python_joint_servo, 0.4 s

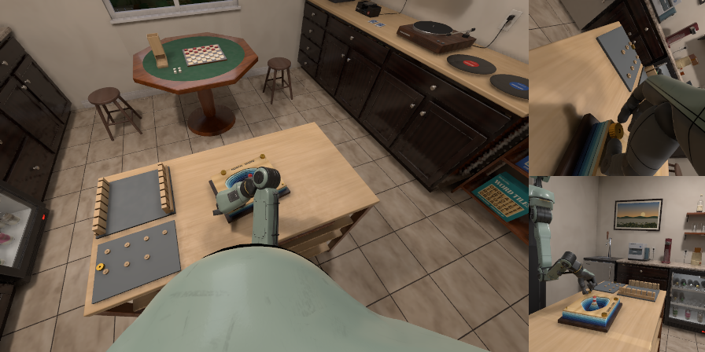R joints 11 6 114 49 -112 -100, 497 73 63, 34 14 -93, -27 96 4, 16, tips 22 31 129, 23 81 130, 8 53 90, -13 49 80. Torso joints 625. Base. Camera 103 -11 796, 59 -9 -80, -15 -99 0
arm.servo_j([0.184, 0.109, 1.992, 0.853, -1.956, -1.751])
arm.gripper.move(0.016)
arm.move_thumb(0.022, 0.031, 0.129)
arm.move_index(0.023, 0.081, 0.130)
arm.move_middle(0.008, 0.053, 0.090)
arm.move_ring(-0.013, 0.049, 0.080)
torso.move(0.625)
base.move(0.000, 0.000, 0.000)

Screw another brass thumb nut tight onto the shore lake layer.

arm.servo_j([0.185, 0.104, 1.997, 0.848, -1.947, -1.742])
arm.gripper.move(0.009)
arm.move_thumb(0.022, 0.035, 0.129)
arm.move_index(0.024, 0.074, 0.130)
arm.move_ring(-0.013, 0.048, 0.079)
